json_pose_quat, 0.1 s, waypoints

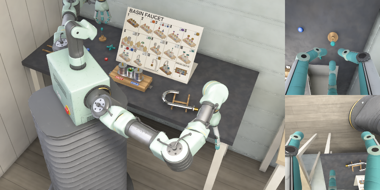R 376 -454 1108, 0 0 -100, 0 100 0, 142, tips 0 -82 147, 71 41 147, -71 41 147. L 463 671 992, 0 0 -100, 39 92 0, 31, tips 0 24 147, 21 -12 146, -20 -12 147. Base. Camera -341 -1050 2205, 39 59 -71, 85 -52 3
{"right": {"position": [0.376, -0.454, 1.108], "rotation": [0.001, 0.000, -1.000, 0.001], "gripper": 0.142, "thumb": [0.000, -0.082, 0.147], "index": [0.071, 0.041, 0.147], "middle": [-0.071, 0.041, 0.147]}, "left": {"position": [0.463, 0.671, 0.992], "rotation": [0.001, 0.197, 0.980, -0.001], "gripper": 0.031, "thumb": [0.000, 0.024, 0.147], "index": [0.021, -0.012, 0.146], "middle": [-0.020, -0.012, 0.147]}, "base": [0.000, 0.000, 0.000]}

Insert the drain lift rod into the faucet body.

{"right": {"position": [0.375, -0.455, 1.107]}, "left": {"position": [0.457, 0.681, 0.947], "rotation": [0.003, 0.202, 0.979, -0.001], "gripper": 0.024, "thumb": [0.000, 0.021, 0.146], "index": [0.017, -0.010, 0.146], "middle": [-0.016, -0.009, 0.145]}, "base": [0.001, 0.000, -0.001]}
